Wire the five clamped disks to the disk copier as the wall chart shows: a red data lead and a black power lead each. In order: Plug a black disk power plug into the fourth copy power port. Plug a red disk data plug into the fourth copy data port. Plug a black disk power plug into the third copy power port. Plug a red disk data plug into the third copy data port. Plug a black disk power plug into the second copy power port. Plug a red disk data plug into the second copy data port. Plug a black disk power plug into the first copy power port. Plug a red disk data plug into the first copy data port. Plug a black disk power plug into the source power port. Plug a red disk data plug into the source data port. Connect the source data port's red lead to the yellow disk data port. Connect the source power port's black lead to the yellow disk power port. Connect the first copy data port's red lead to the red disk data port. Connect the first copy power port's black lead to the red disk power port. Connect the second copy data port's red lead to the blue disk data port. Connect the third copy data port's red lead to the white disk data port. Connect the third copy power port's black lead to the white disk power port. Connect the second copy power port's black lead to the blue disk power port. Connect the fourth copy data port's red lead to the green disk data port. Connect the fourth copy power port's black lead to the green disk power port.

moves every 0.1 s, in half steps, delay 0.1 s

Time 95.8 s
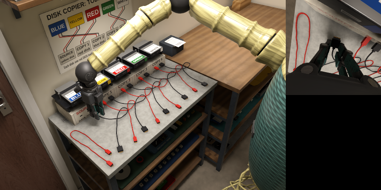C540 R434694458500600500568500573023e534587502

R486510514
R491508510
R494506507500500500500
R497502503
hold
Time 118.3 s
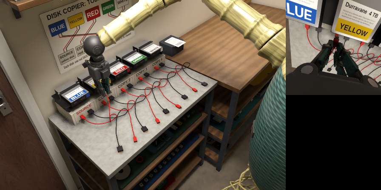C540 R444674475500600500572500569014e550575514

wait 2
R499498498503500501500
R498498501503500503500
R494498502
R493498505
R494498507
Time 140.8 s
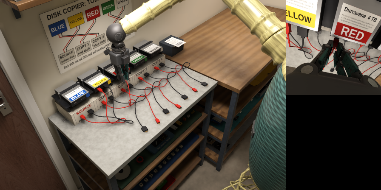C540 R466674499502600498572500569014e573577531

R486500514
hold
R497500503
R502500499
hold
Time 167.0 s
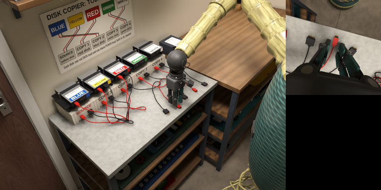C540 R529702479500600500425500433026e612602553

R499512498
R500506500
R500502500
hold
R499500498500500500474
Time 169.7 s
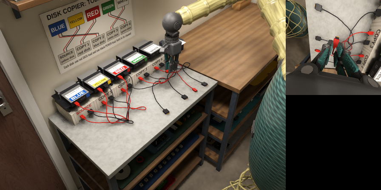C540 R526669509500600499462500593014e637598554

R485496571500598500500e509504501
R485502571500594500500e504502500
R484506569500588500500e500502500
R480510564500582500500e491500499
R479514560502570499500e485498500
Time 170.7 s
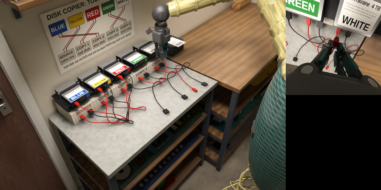C540 R516674541500600499572500570014e634599554

R493504505
R496502501
hold
hold
hold
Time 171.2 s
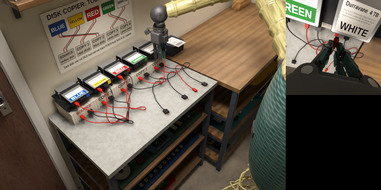C540 R514675542500600500572500570014e633598554

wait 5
R499498498
hold
hold
hold
hold
R496496501499502498500
R493496505496502495500
R491496506
R494498507
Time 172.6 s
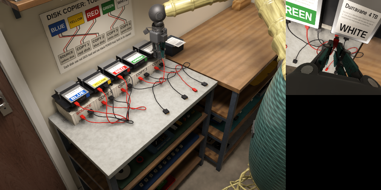C540 R513674543502600498572500569014e631597554

R494500507
R492498507
R488498509
R485500512
R488500513
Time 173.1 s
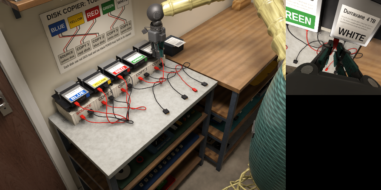C540 R511674545503600497572500569014e628597554

hold
R494500502
R499500498
hold
R499498498
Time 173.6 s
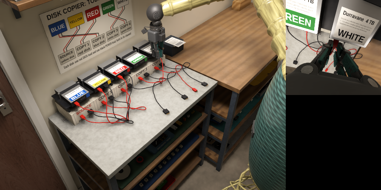C540 R511674545502600498572500569014e629596554

R499498498
hold
R499498498500500500510
hold
hold
hold
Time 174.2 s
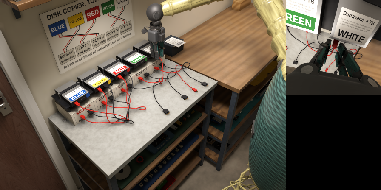C540 R511674545502600498572500569024e629596554

R502500499
hold
hold
hold
R499494498
R501490497
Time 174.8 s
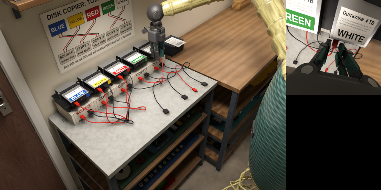C540 R512674545502600498572500569024e629596554

R505478491
R509468486500500500515e515502500
R518464476500498500500
R526470464500492500500
R533482453500468500500
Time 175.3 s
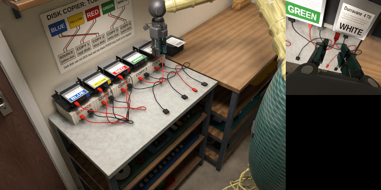C540 R516667540502600498570500571039e634596554

R533494448502440499500
R531504449502424499500e519516503
R529512450500416500500e521520505
R531518449500412500500e519518503
R529520448500410500500e514516503
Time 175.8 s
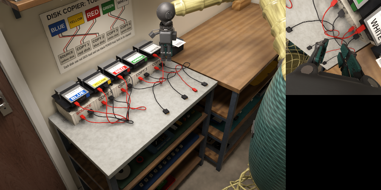C540 R525668526502600500506500600039e640600554

R527524448500404500500e512516502
R523526450500404500500e510516503
R524528452500402500500e510516503
R524530452500400500500e510512503
R522532453500402500500e505512502
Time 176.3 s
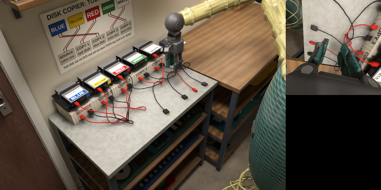C540 R532676512501600502423499564039e643604555

R522534453500404500500e503514503
R521536455500408500500e499516503
R519538456497410499500
R518540458497414499500
R515540462500422500500
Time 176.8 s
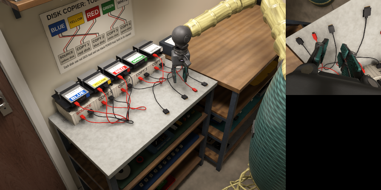C540 R537687500500600500402500480039e642607556

R512538470500436500500
R508534477498450501500
R507528486498470501500
R505520491500488500500
R502514495
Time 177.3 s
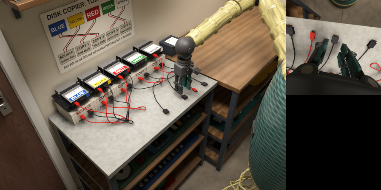C540 R540696495500600500417500444039e639608556

R499508496
R499504498
R500502500
hold
hold
hold
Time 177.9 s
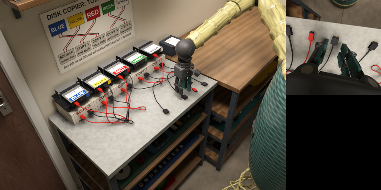C540 R540697495500600500417500444039e638608556

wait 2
R498512501500500500496e501508502
R495524504e497512503
R497528503
R498526501
R501520497
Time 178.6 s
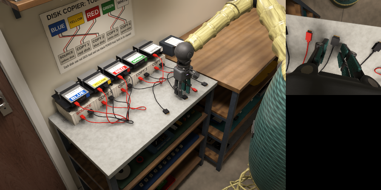C540 R539703496500600500417500444039e637610556

R501512497
R500508500
hold
hold
R501500497500500500465
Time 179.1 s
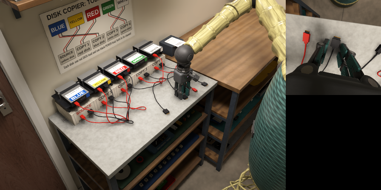C540 R539705496500600500417500444035e636610556

hold
hold
R500498500
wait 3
R499496498
R499490498
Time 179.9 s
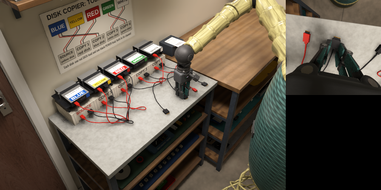C540 R539705496500600500417500444023e636610556

R500476500
R499460503500502500500
R498446505500520500500
R499438509500542500500
R498436516500562500500
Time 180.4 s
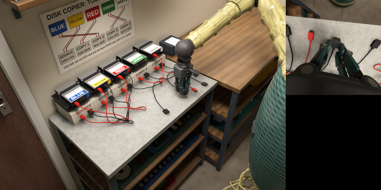C540 R539695497500600500412500453023e641608556

R495438521499576498500e519500499
R494442528499584498500e519500499
R494446535499588498500
R493448542500594500500
R490454545500596500500
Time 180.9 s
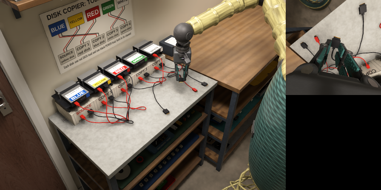C540 R538678504500600500404500529023e647608555

R488462550499596498500
R486468557499598498500
R485478560500598500500e506504500
R485482560500598500500e504506500
R483490561500594500500
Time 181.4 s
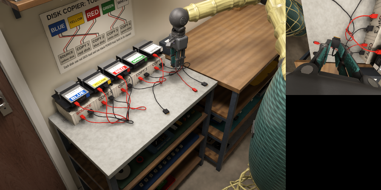C540 R534669520500600499467501594023e650607555

R481494561502592499500
R479500562502590499500
R477506561500586500500
R475510557501578502500e486500501
R476514553503568501500
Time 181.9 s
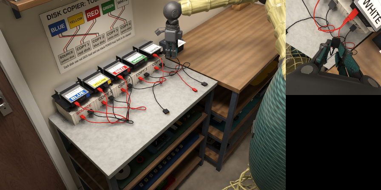C540 R528669537500600499550501586023e647606555

R477516544502542499500
R479516534500518500500
R482514524
R486512519
R491508510
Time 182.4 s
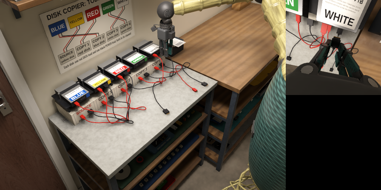C540 R523674548500600499572500569023e642604555

R495504504
R496500501
hold
hold
hold
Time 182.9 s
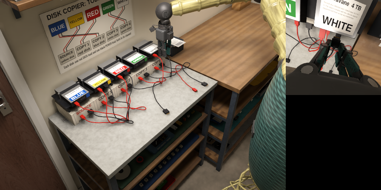C540 R521675549500600500572500570023e641604555

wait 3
R498500501500502500500
R495500504
R491500506
R490498508
R492498507
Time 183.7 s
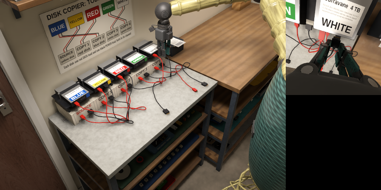C540 R520675550500600500572500569023e639603555

R492498507
R488500509
R485500512
R487500511
hold
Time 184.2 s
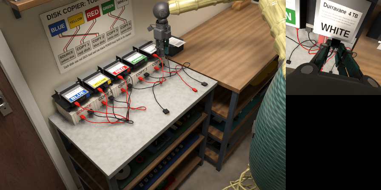C540 R518675552501600499572500569023e637602555

R496500501
R499500498
R501500497
hold
hold
